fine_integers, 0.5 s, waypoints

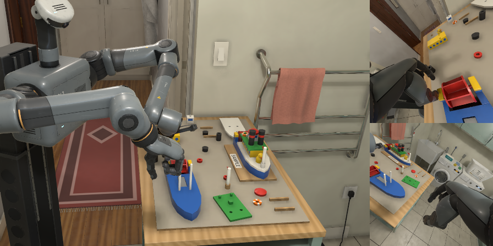R 578 -294 1152, -10 10 -99, 84 54 -3, 22, tips 17 20 123, 26 73 125, 6 44 75, -13 40 66. L 426 109 951, 3 -2 -100, 67 -75 3, 16, tips 17 -24 122, 26 -71 125, 6 -44 75, -13 -40 66. Base. Camera 881 -1122 1711, -27 87 -42, 95 31 4
57771,-29439,115181,-14450,-26338,-563,2196,1680,1991,12334,2592,7315,12465,560,4360,7486,-1310,4019,6644,42621,10897,95059,29080,11101,261,1616,1708,-2446,12193,2568,-7073,12495,560,-4351,7476,-1310,-4012,6629,0,0,0

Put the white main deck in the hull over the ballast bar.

58138,-29369,115094,-14440,-26312,-522,2179,1639,2017,12335,2556,7232,12459,560,4368,7409,-1315,4018,6654,42460,11158,96481,29365,11237,-193,2212,1687,-1897,12381,2529,-7063,12490,560,-4353,7416,-1327,-4010,6639,0,0,4
